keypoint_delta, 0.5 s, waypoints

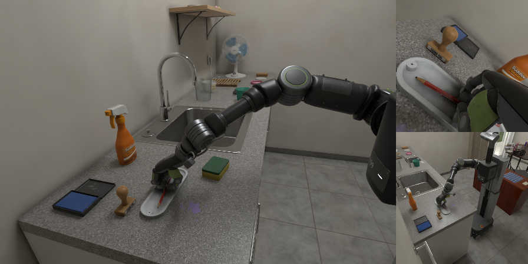R -120 442 563, -3 100 -8, -95 0 31, 0, tips 19 39 96, 24 56 96, 6 51 61, -12 47 56, -26 46 51. Camera 449, -2 41 91, 100 5 0

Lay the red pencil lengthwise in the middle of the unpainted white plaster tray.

R501499500503500499495500502t501504498i500495497m500500500r500500501l500500500
